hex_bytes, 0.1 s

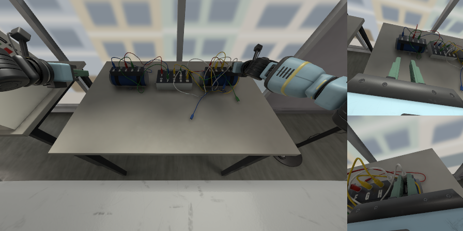R 356 374 621, 1 47 88, 100 0 -1, 12. L -346 256 380, 8 58 81, 100 0 -9, 25. Base. Head 0 54. Camera 1302, 0 81 59, 100 0 0

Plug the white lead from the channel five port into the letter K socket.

800800800800800800FEF800800800800800800C53800800800800800
